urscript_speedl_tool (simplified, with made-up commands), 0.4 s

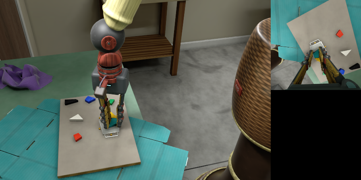R -66 541 552, 0 100 -1, -98 0 18, 24. Camera 584, 0 61 79, 100 0 0

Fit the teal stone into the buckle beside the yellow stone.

speedl(in_tool([0.000, 0.000, 0.001, 0.00, 0.00, 0.00]), a=5)
rq_move(180)
